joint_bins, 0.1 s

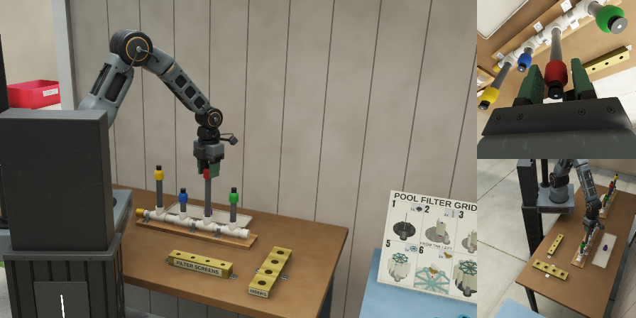R joints 58 22 116 0 42 167, 271 -345 238, 0 -1 -100, -71 -71 0, 42. Torso joints 590. Base. Camera -1204 -368 774, 95 -5 -31, -4 -100 3

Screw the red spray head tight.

128 123 127 128 134 128 114 128 128 128 128
